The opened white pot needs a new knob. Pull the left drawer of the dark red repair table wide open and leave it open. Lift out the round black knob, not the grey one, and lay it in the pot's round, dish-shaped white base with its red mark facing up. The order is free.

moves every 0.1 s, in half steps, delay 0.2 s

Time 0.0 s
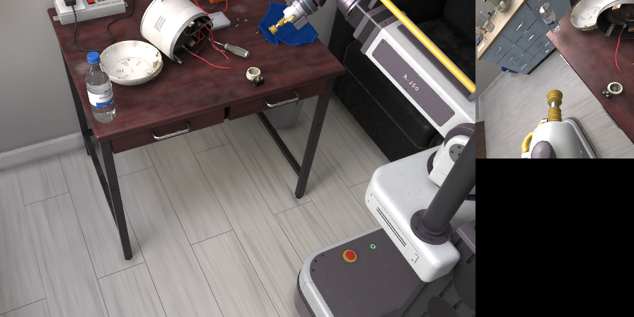C550 R531696528428565475494530595040e581671521

hold
R500504500
R500516500e500516500
R500534500e500534500
R500550500e500550500
R500562500e500560500
R500550500e500550500
R500548500e500548500
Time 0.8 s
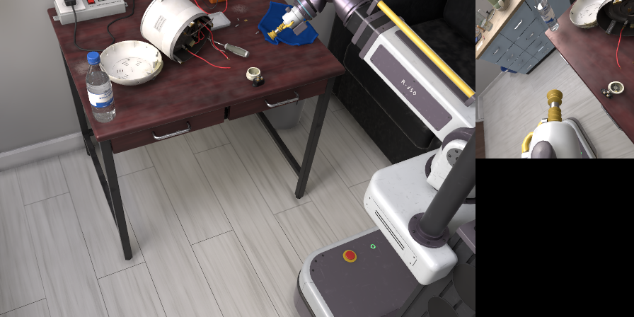C550 R531701528428565475494530595040e581676521

R500546500e500548500
R500552500e500552500
R500552500e500552500
R500548500e500548500
R500536500e500538500
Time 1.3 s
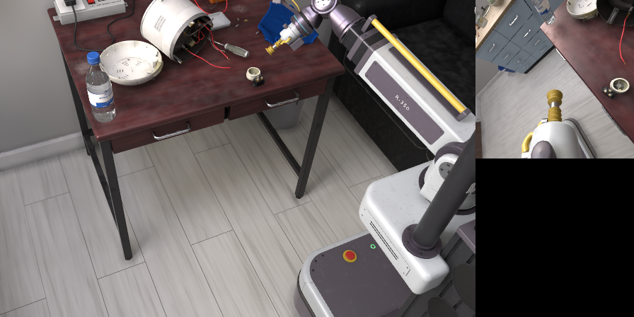C550 R531714528428565475494530595040e581688521

R500518500
hold
hold
hold
hold
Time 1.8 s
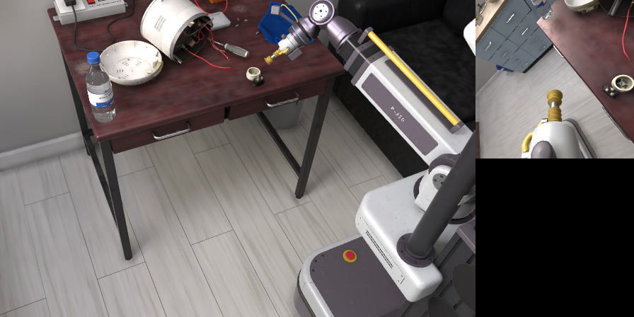C550 R531721528428565475494530595040e581696521

hold
R485506493506504503500
R464512483515510506500
R436520471528516510500
R418522463536520512500
R404526457548518513500
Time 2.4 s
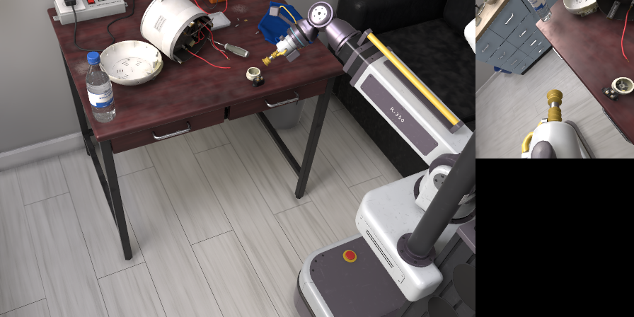C550 R528722526426565479496526596040e579697518

R400528454554516511500
R400528454562510509500
R405528459565504506500
R411528462566496500500
R417530465567492493500
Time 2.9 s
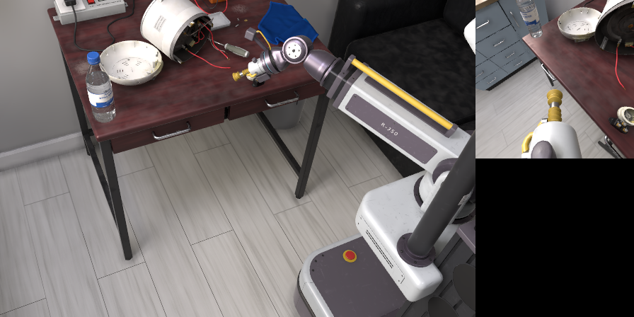C550 R507728517420559513508489599040e566704497

R428534469567490489500
R435536472567488484500
R439538476567486481500
R442540477567486477500
R448540480566486475500
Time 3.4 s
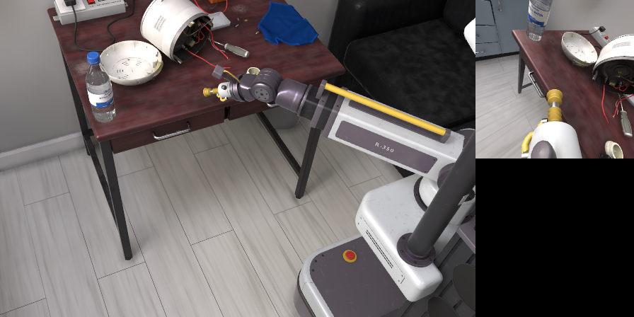C550 R488735508421548537501440580040e549714481

R455538484564488472500
R459538488563488470500
R462536489562490468500
R464538488564492467500
R464540488563496466500
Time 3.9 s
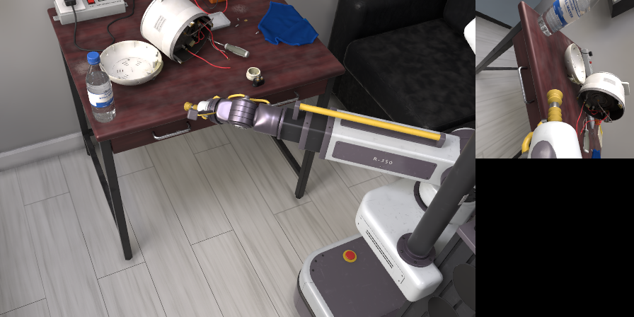C550 R476744504425540553478410537040e537725472

R461542487563500466500
R460546490563504466500
R456552485561510466500
R450558484560516467500
R440568482555524472500
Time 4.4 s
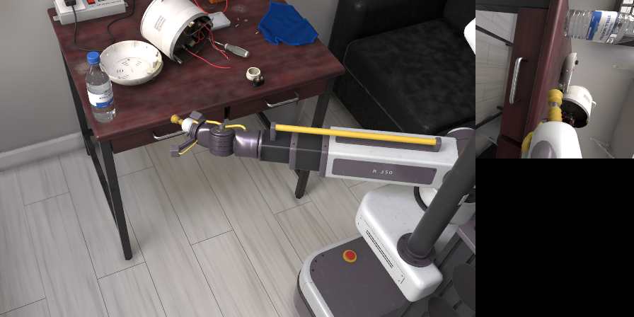C550 R467754501432528568453412489040e524738464

R432578485552528474500
R425584488542528481500
R424584498534524486500
R428572514520516491500
R440554528511508494500
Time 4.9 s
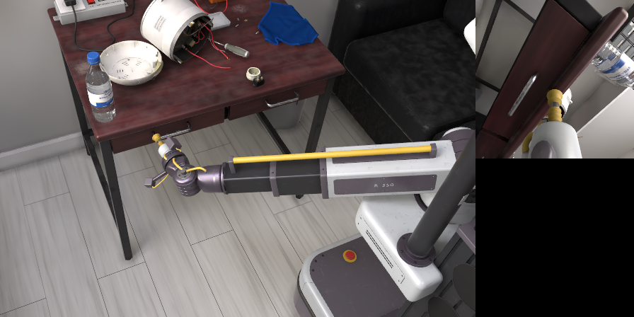C550 R453770497451507587432436466040e501761453

R457534535
R472518531501500497500
R486506521
hold
hold
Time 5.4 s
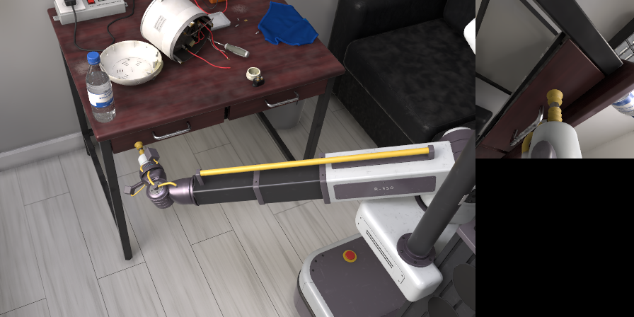C550 R440782502457500590426442465040e485775456

R500500500
hold
R499500503500500500460
R498500508
R497500511
R495500512
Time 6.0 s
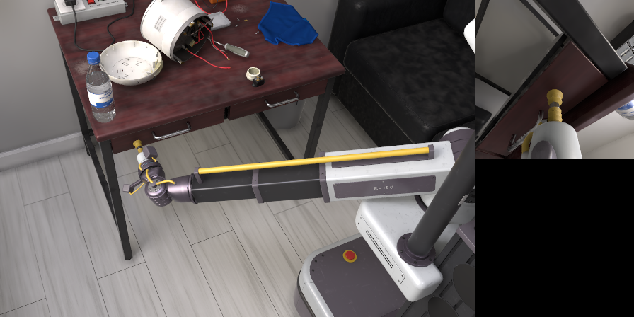C550 R440782504457500590426443465040e484775458

R495500512
R493500513
R495500512
R501500497
hold
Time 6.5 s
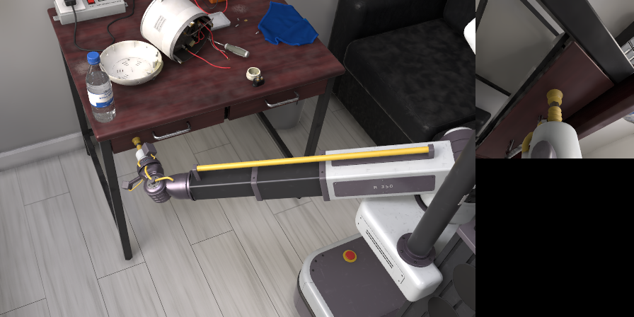C550 R438783506457500590426443465000e483775460

hold
R501500497
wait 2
R502500495
R506498485500500500500
R511498474
R519498455
R528498439
